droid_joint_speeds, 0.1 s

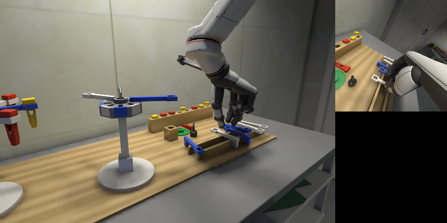R joints -16 25 108 -70 67 109, 630 6 94, 10 -5 -99, 23 -97 7, 23, tips 21 45 176, 33 89 177, 9 89 178, -14 57 94, -30 55 85. Torso joints 461. Base. Camera 64 407 329, 91 -31 -29, -33 -94 -2

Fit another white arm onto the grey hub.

[-0.01, 0.12, 0.06, -0.05, -0.13, 0.22, 0.83, 0.000, 0.000, 0.000, 0.000, 0.000, 0.000, 0.000, 0.000, 0.000, 0.000, 0.000, 0.000, 0.000, 0.000, 0.000, 0.000, 0.000, 0.000, 0.00]
